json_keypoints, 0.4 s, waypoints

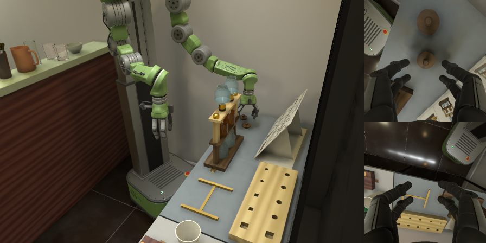R 484 -307 249, 0 0 -100, -54 84 0, 53, tips 18 -35 146, 18 35 146, -18 35 146, -18 -35 146. L 479 339 45, 0 0 -100, 67 74 0, 66, tips 18 41 147, 18 -41 147, -18 -40 146, -18 40 146. Base. Camera 1270 -898 878, -64 57 -51, 69 72 -6
{"right": {"points": [484.0, -307.8, 369.5, 503.7, -338.3, 249.4, 464.1, -276.7, 249.6], "thumb": [18.3, -34.6, 146.3], "index": [18.4, 34.7, 146.4], "middle": [-18.4, 35.2, 146.3], "ring": [-18.4, -35.0, 146.1]}, "left": {"points": [479.9, 338.5, 164.8, 508.3, 370.3, 44.7, 450.7, 306.8, 44.8], "thumb": [18.2, 40.8, 146.7], "index": [18.4, -40.8, 146.9], "middle": [-18.4, -40.5, 146.5], "ring": [-18.4, 40.2, 146.3]}, "base": [0.0, 0.0, 0.000]}

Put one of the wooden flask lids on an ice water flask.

{"right": {"points": [484.1, -307.0, 354.6, 503.9, -337.7, 234.5, 464.2, -275.9, 234.7], "thumb": [18.5, -35.0, 146.2], "index": [18.4, 34.6, 146.5], "middle": [-18.4, 35.0, 146.3], "ring": [-18.4, -35.1, 146.1]}, "left": {"points": [479.7, 338.8, 148.0, 508.3, 370.7, 27.9, 450.4, 306.9, 28.0], "index": [18.4, -41.2, 146.9], "middle": [-18.4, -40.7, 146.5], "ring": [-18.4, 40.5, 146.3]}, "base": [-0.1, 0.0, 0.000]}
